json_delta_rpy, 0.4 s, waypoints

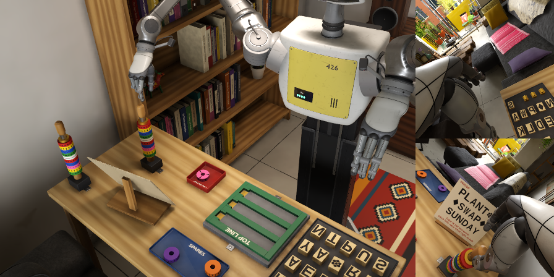R 349 -565 1166, 0 0 -100, 98 17 0, 33, tips 13 17 134, 16 85 135, 7 47 76, -11 45 67. L 499 247 1339, 0 0 -100, -100 0 0, 104, tips 9 10 133, 25 -112 135, 6 -113 135, -11 -113 131. Base. Camera 1267 375 1990, -62 -46 -63, -55 83 -7

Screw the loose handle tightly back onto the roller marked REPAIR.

{"right": {"position": {"x": -33.0, "y": 55.9, "z": 17.4}, "rotation": {"roll": 0.3, "pitch": 0.1, "yaw": 0.1}, "grip": 0.48, "thumb": {"thumb_x": -2.0, "thumb_y": -11.0, "thumb_z": 0.0}, "index": {"index_x": 0.0, "index_y": 11.0, "index_z": 0.0}, "middle": {"middle_x": 0.0, "middle_y": 0.3, "middle_z": 2.9}, "ring": {"ring_x": 0.0, "ring_y": -2.0, "ring_z": 4.0}}, "left": {"position": {"x": 0.2, "y": -0.2, "z": 0.1}}, "base": {"forward": -0.1, "left": 0.0, "turn_left": 0.0}}
